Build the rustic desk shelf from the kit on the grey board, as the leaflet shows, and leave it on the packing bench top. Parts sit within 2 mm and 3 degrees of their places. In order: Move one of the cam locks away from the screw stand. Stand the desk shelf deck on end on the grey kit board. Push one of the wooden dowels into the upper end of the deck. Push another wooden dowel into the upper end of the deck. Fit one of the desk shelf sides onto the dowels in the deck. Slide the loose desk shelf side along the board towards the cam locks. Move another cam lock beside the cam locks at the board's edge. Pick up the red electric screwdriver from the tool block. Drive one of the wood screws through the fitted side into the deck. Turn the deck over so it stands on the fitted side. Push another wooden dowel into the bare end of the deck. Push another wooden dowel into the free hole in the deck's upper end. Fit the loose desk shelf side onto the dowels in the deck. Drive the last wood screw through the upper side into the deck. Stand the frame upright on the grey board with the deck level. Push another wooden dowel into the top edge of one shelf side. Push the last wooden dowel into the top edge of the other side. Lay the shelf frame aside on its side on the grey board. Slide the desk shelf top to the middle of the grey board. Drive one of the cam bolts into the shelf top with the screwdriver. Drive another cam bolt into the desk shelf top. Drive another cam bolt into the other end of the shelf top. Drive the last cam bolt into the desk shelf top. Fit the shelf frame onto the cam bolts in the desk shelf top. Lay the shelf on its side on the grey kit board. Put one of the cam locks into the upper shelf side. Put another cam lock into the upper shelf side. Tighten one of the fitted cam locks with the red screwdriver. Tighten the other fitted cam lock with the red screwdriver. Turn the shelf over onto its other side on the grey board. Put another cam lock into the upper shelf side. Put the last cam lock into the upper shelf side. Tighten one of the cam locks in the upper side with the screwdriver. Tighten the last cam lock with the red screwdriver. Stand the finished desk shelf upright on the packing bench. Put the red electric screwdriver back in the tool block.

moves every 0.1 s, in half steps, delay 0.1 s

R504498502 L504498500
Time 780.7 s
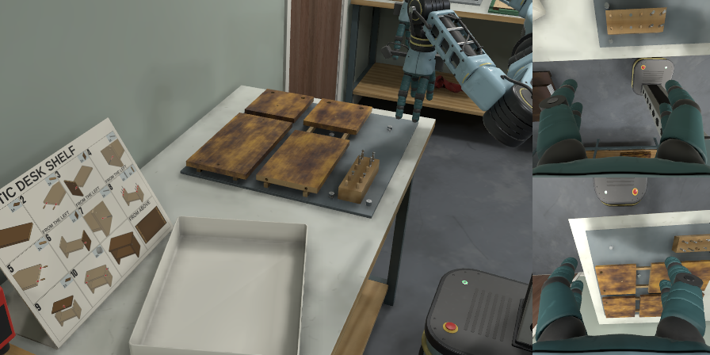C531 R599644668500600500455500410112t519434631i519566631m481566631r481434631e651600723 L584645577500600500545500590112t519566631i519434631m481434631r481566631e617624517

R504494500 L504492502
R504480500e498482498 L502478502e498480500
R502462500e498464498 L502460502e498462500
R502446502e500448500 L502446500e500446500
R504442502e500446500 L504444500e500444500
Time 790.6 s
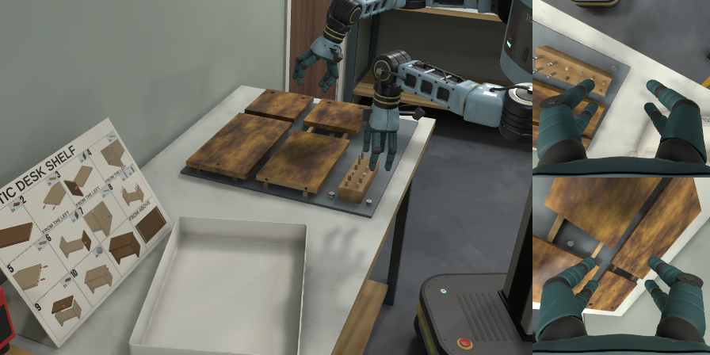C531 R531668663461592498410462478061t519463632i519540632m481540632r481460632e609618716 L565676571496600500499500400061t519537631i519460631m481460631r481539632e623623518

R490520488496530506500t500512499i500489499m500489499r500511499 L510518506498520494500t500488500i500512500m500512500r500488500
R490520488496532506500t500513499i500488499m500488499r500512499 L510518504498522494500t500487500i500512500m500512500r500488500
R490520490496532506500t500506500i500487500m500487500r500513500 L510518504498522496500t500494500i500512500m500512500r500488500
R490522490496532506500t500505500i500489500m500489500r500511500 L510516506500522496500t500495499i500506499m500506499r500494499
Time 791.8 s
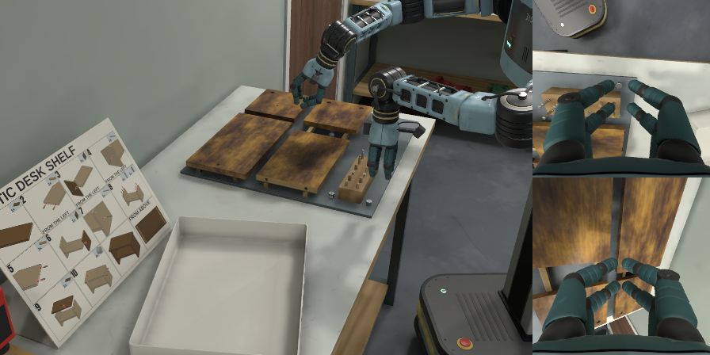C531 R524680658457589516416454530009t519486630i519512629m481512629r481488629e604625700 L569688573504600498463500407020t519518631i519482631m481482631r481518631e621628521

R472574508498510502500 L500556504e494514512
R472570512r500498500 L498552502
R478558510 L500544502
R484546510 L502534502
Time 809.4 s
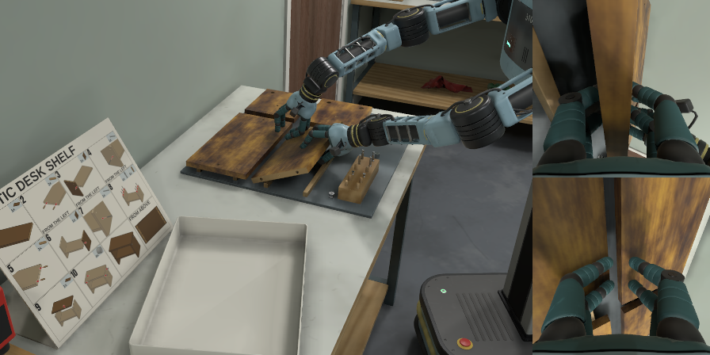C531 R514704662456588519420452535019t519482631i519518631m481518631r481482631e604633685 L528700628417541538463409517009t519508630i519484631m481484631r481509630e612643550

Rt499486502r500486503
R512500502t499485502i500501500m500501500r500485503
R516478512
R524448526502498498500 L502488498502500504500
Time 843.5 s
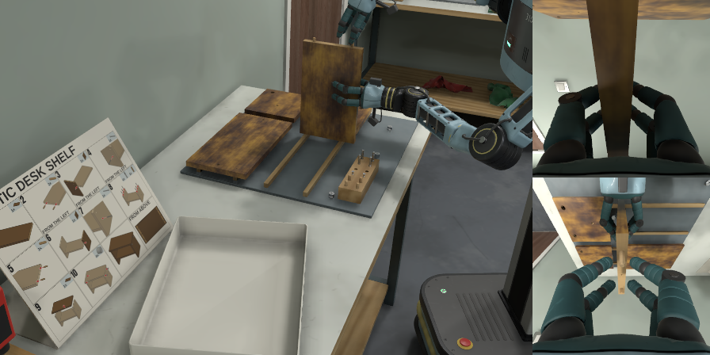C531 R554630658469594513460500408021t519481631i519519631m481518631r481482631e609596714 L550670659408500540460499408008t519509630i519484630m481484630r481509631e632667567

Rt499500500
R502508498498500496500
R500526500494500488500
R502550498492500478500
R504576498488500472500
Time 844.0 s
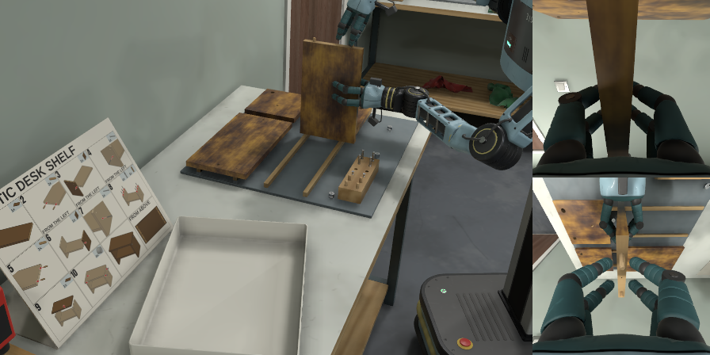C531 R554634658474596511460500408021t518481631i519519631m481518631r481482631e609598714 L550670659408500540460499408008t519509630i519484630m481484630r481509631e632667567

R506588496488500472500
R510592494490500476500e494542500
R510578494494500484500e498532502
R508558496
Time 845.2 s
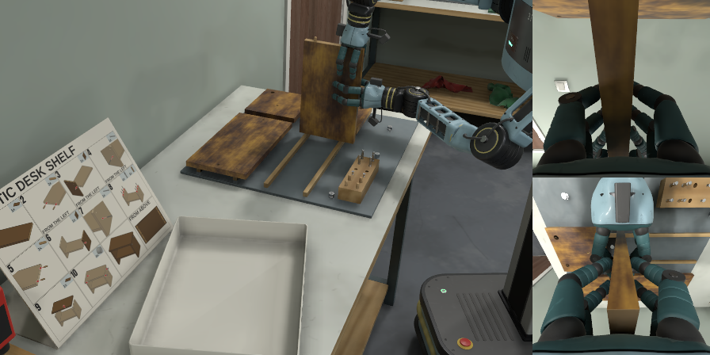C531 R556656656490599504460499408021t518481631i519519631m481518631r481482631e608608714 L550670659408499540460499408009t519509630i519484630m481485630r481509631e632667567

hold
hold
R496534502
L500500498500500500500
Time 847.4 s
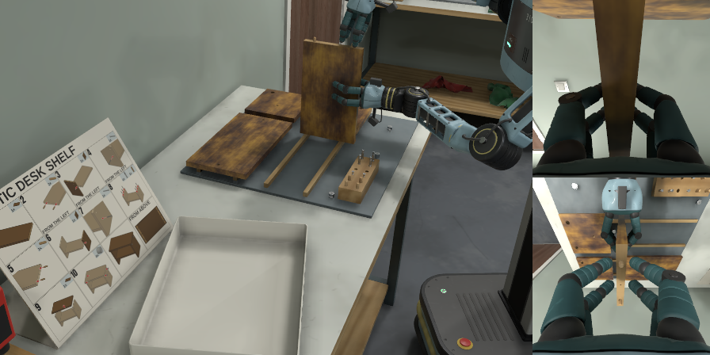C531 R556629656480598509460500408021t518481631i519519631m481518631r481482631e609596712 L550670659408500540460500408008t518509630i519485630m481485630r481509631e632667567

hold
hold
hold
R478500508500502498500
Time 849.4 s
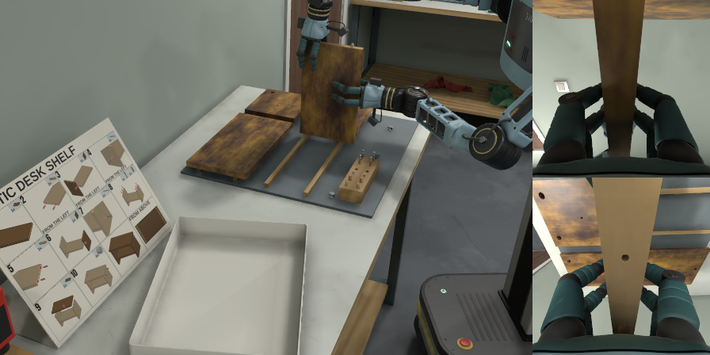C531 R531656669490599504458500409021t518481631i519519631m481518631r481482631e603608703 L550670659408500540460500408008t518509630i519485630m481485630r481509631e633667567

R504526500
R500530500
R498532502
hold
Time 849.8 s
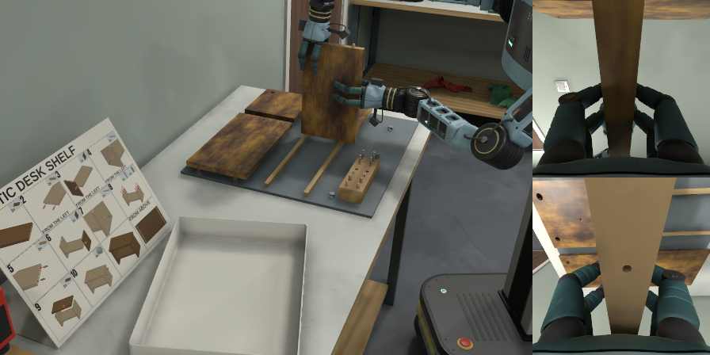C531 R532656668490599504458499409021t518481631i519519631m481518631r481482631e603608703 L551670658408499540460500408008t519509630i519485630m481485630r481509631e632667567

hold
R498536502
R498540502
R498542504
R496542504
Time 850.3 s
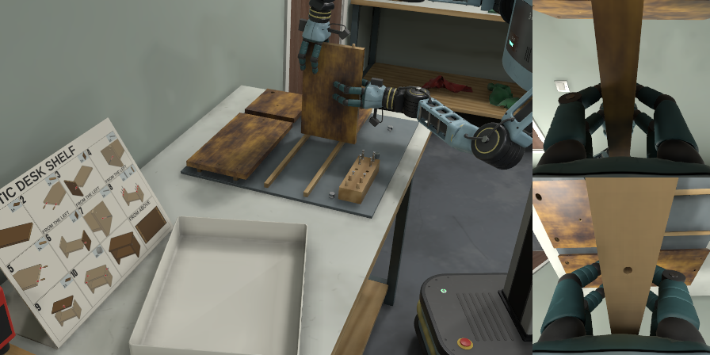C531 R532656668490599504458499409021t518481631i519519631m481518631r481482631e603609703 L551670658408499540460500408008t519509630i519485630m481485630r481509631e632667567

R496542504
hold
Lt500469479i500547454m500546461r500457464
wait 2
R498512504t500488500i500513500m500513500r500487500
R498482504t500476500i500525500m500525500r500475500
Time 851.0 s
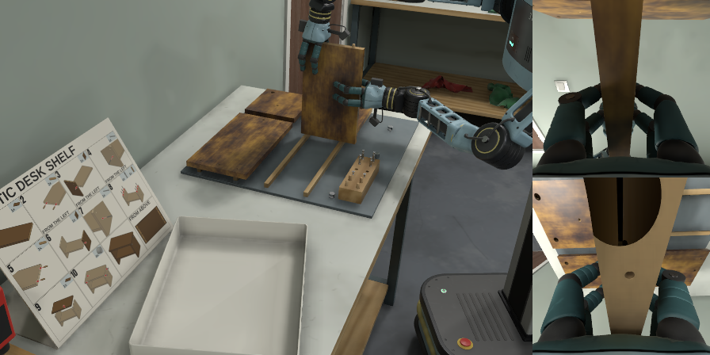C531 R532657668490599503458499409022t518481631i519519631m481519631r481481631e603609703 L551670658408499540460500408008t519509630i519485630m481485630r481509631e632667567

R500438502t500467500i500534500m500534500r500466500e500464494
R504394498
R510362496
R518362498500504502500
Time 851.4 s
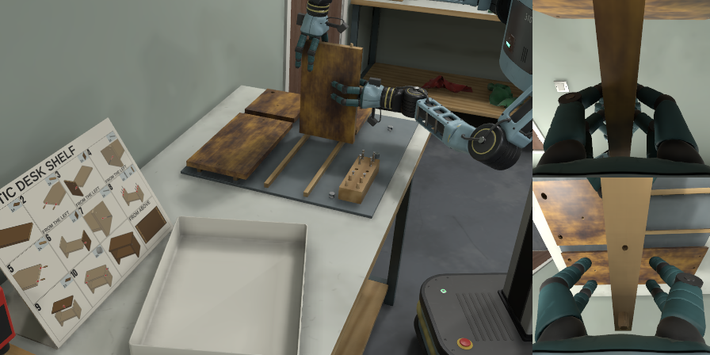C531 R531646669491599504458500409087t518448631i519551632m481551632r481449632e603602702 L549670659408500540460500408008t519509630i519485630m481485630r481509631e632667567

R542400514500514502500
R570446533498526504500
R598492553498538506500r500499500e549508620
R613518565496544508500e563518629
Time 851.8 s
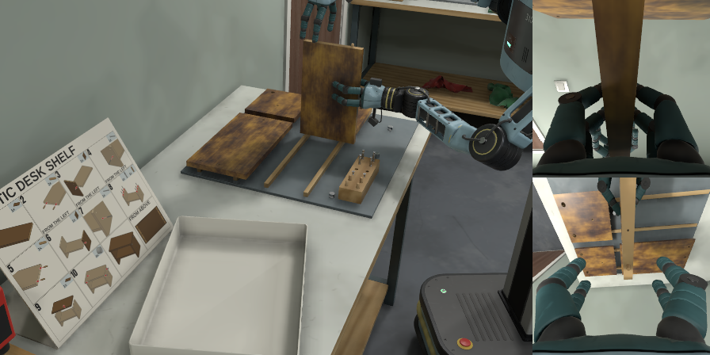C531 R538630672489599505450498414093t518446631i519555631m481554631r481446631e608598712 L550670658408499540460500408008t519509630i519485630m481485630r481509631e632667567

R621534567496548508500
R619540563496548506500
R604544557494548504500
R584548553492548500500
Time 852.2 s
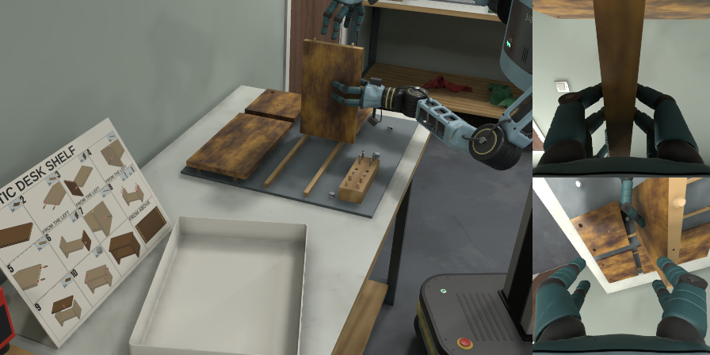C531 R557635683484599506429493430093t518446631i519555631m481555631r481445631e621602732 L550670659408500540460499408008t519509630i519485630m481485630r481509631e632668567

R554556546490548498500 L502494498
R530562538488548494500 L502490496
R510568530486546494500 L500486494
R500568528486546492500 L498486490
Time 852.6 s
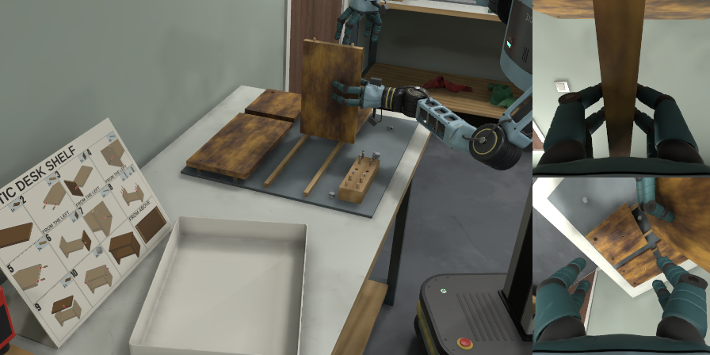C531 R566645691486599504412490453093t518446631i519555631m481555631r481445631e629607739 L550670659408500540460499408008t519509630i519485630m481485630r481509631e632668566

R496568526486546494500 L498488486
R496568528486546494500 L496492482
R496568526486544494500 L496494480
R496568528486544494500e514514510 L496496478
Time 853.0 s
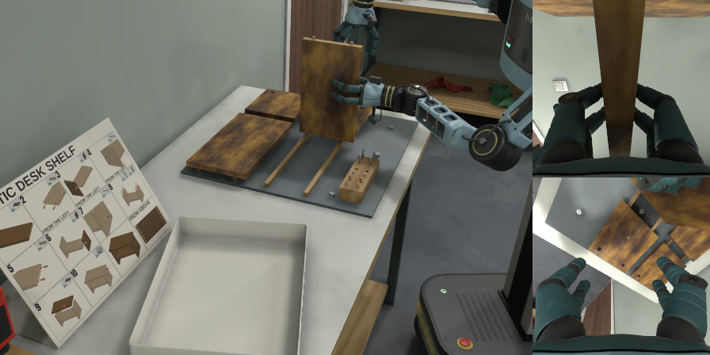C531 R565657696490600499403490480093t518446631i519555631m481555631r481445631e632611741 L549668657408500540460499408008t519509630i519485630m481485630r481509631e632667564

R496566526486544494500 L496498480
R496566528486546496500 L494498480
R496566528486546496500 L494498480
R496568528486546496500 L494496480
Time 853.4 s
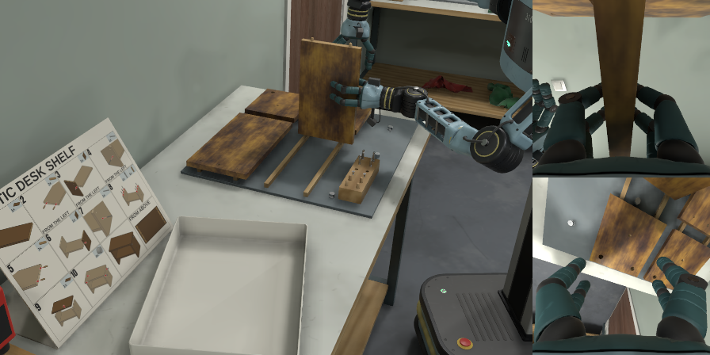C531 R564669700493600493400494507093t518446631i519555631m481555631r481445631e634613743 L547668653408500540460499408008t519509630i519485630m481485630r481509631e632667562

R496572526486544496500 L496496480
R498578526486544496500 L496496480
R498590520488534496500 L496502482
R500598514492524498500 L498506488
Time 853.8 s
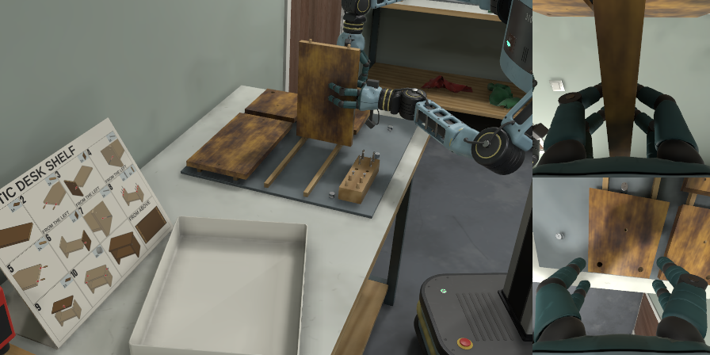C531 R562681705493599486406498533093t518446631i519555631m481555631r481445631e636617743 L546668650408500540460500408008t519509630i519485630m481485630r481509631e632667560

R502592506 L500508492
R502574502 L502506496
R502544498
hold
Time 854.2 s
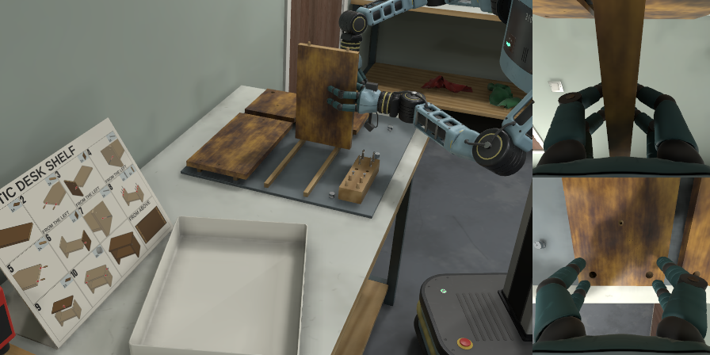C531 R562697707493598484408500540093t518446631i519555631m481555631r481445631e635622742 L546670649408500540460499408008t519509630i519485630m481485630r481509631e632667559

hold
R504498498
R504498498500502500500 L502498498
hold
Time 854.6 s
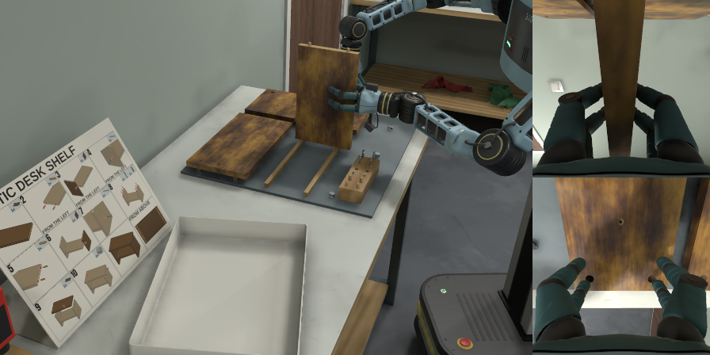C531 R562698707493598484408500540093t518446631i519555631m481555631r481445631e635622742 L546670649408500540460499408008t519509630i519485630m481485630r481509631e632667560

hold
R502512498
R502524498
R502530498 Li500547455r500457463
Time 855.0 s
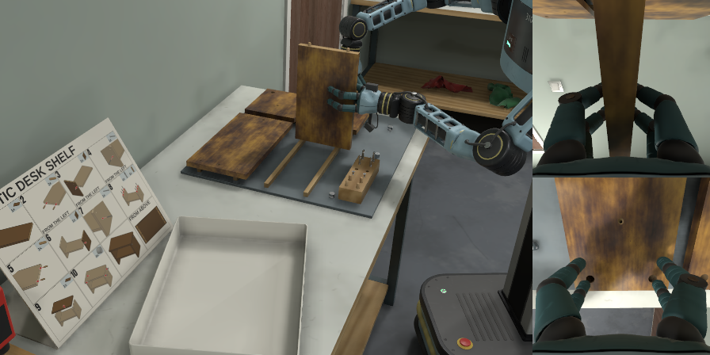C531 R562699707493598484409500541093t518446631i519555631m481555631r481445631e635622741 L546670649408499540460500408008t519509630i519485630m481485630r481509631e632667560

R504524498
R502516498e490500494
R502512500
R500506502500490500500
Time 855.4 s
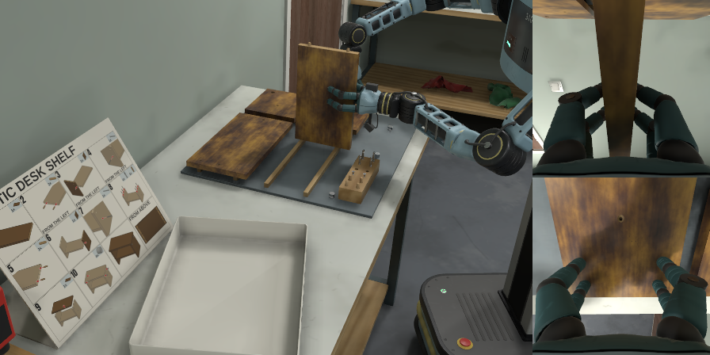C531 R562703707493598484409500541093t518446631i519555631m481555631r481445631e634623741 L546670649408500540460500408008t519509630i519485630m481485630r481509631e632667560

R500502506500478500500
R500502510502462500500
R498502516502448500500
R496502516502434500500
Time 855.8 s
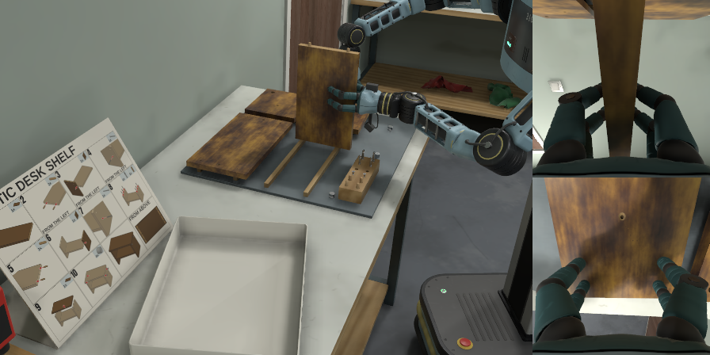C531 R562704708495598483404500528094t518445631i519555631m481555631r481445631e633623740 L546670649408500540460500408008t519509630i519485630m481485630r481509631e632667560

R494502516500424500500t501500501
R490502510500418500500
R484502504500418500500m500501500
R478502496502416500500
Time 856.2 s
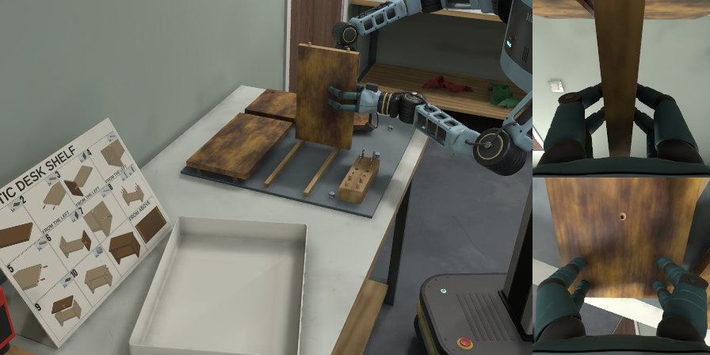C531 R560704710503598482401500486095t519444631i519556631m481555631r481445631e629625737 L546670649408500540460500408008t519509630i519485630m481485630r481509631e632667560

R474502488502418502500
R474502482502416502500t499501500e450504454
R474502478502418502500
R476502474502418502500
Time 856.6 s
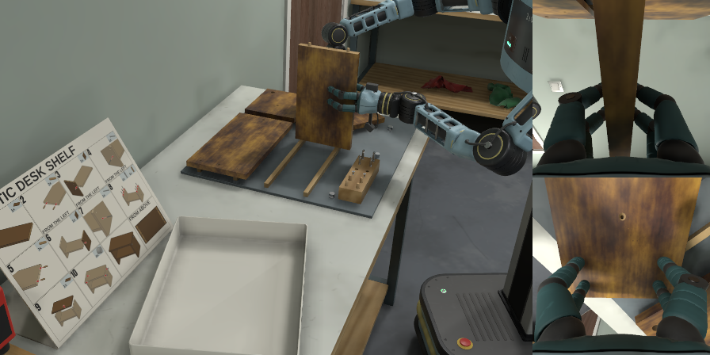C531 R556704709510598486419500442095t519444631i519556631m481555631r481445631e621626730 L546670649408500540460500408008t519509630i519485630m481485630r481509631e632667560

R478502472500418500500t499502500
R484502468500416500500
R486502466500416500500i500499501
R492502464500416502500
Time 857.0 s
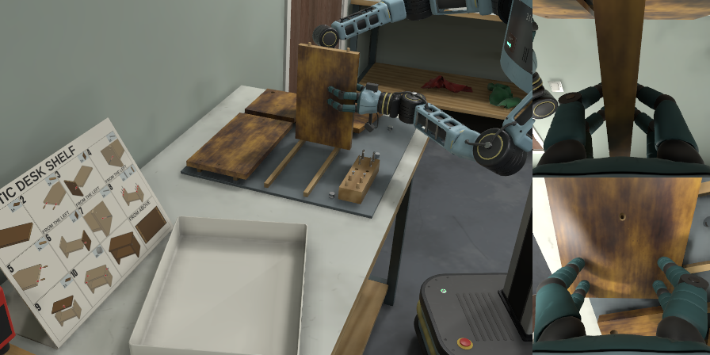C531 R552704705516598492454500411095t518444631i519556631m481555631r481445631e615627723 L546670649408500540460500408008t519509630i519485630m481485630r481509631e632667560

R494502464502418502500
R500502462500418502500t500501500i500498500
R504502462500418500500e484496476
R508502464500416500500t501501501e488494482
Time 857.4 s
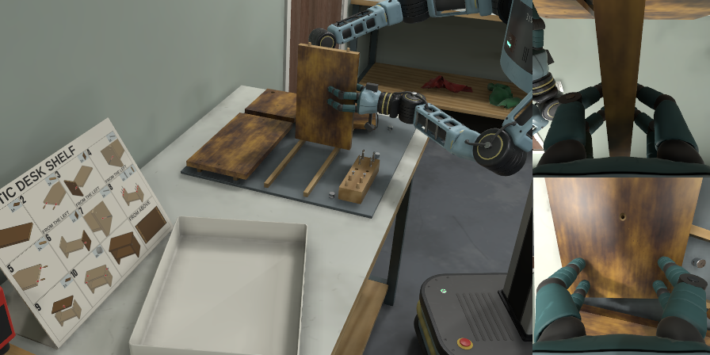C531 R551704699517599500499500400095t518445631i519556631m481555631r481445631e612627718 L546670649408500540460500408008t519509630i519485630m481485630r481509631e632667560

R512502464502416500500t501501501e492490488
R518502458500416500500m500502499
R528502452500418500500
R536502444500418500500 Lt500468478i500547456m500546462
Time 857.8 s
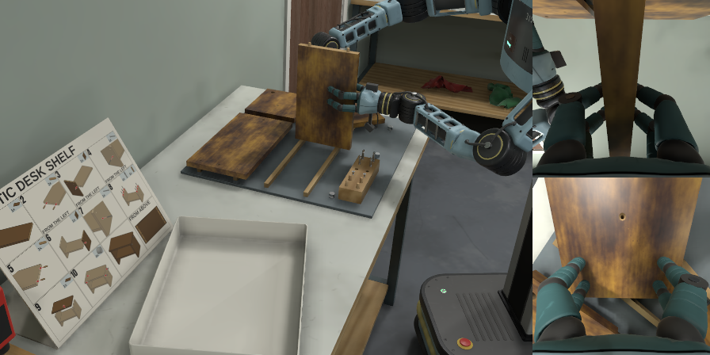C531 R553704693515598508545500411094t519445631i519555631m481555631r481445631e611625717 L546670649408499540460500408008t519509630i519485630m481485630r481509631e632667560

R542502440500418500500
R544502442500424500500m500502500
R542502448500432500500t499501500
R536502460500446500500
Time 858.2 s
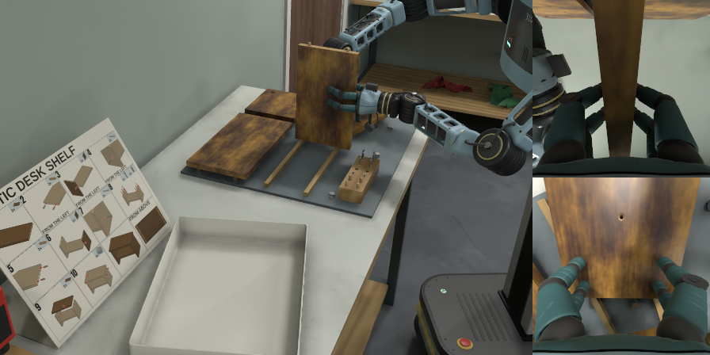C531 R558704684510598514580501440094t519445631i519555631m481554631r481445631e612625719 L546670649408499540460500408008t519509630i519485630m481485630r481509631e632667560

R528502470500460500500
R518502482498476500500
Rm500503500
R506494496
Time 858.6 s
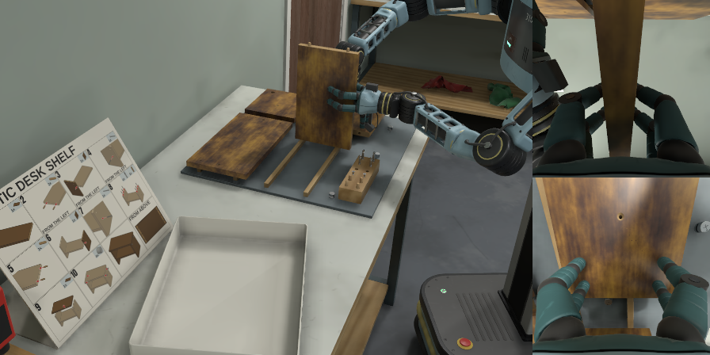C531 R562704679507598516591500459094t518445631i519555631m481554631r481445631e612625719 L546670649408499540460499408008t519509630i519485630m481485630r481509631e632667560

R504486498i500498501r500501499
R504470498m500503499
R504460498500502502500t500499500i500500501r500500499e498476506
R506464500502514504500i500501500r500499501e502482508
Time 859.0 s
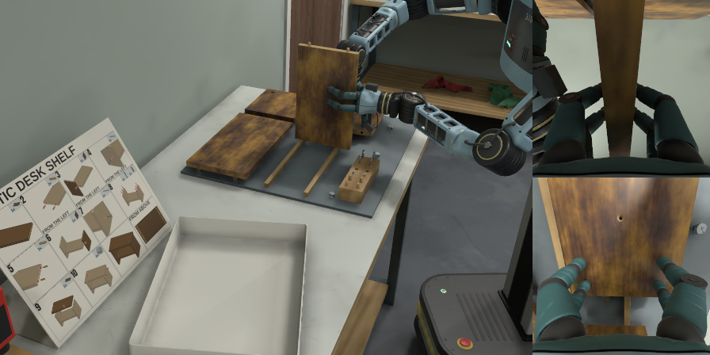C531 R562701679507599516592500460092t518446631i519554631m481556631r481446630e613623721 L546670649408500540460500408008t519509630i519485630m481485630r481509631e632667560

R510474502502528508500m500500499e506488512
R516482504502550514500m500498500e512496518
R522482506502566520500e516496524
R524480508502582524500e522496530
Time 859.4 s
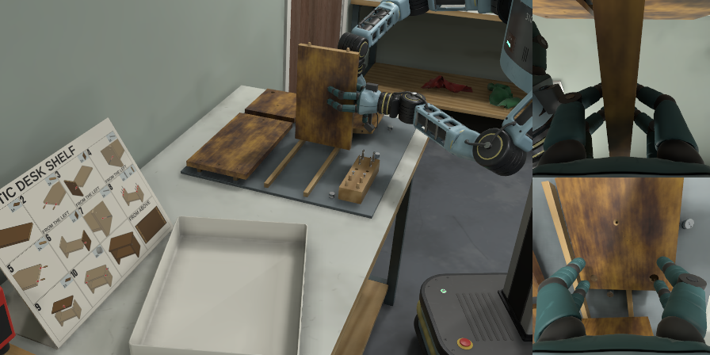C531 R564697680504599516582506443094t518445631i519555631m481556631r481444631e615621724 L546670649408500540460500408008t519509630i519485630m481485630r481509631e632667560

R528478508500592526500e524494532
R530478508498598528500e526496532
R530478510496602530500e528498532
R530480510494602530500e530500532
